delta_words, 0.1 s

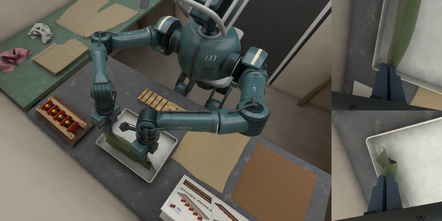R -270 638 272, -18 95 -26, 54 32 78, 3. L -111 635 159, -19 95 -26, 54 32 78, 2. Base. Camera 1576, -3 87 49, 100 4 0

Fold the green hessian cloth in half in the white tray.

R right 8 down 6 away 9 tipnear 1 open 3 L right 7 down 7 away 9 tipaway 0 close 2 B500500500
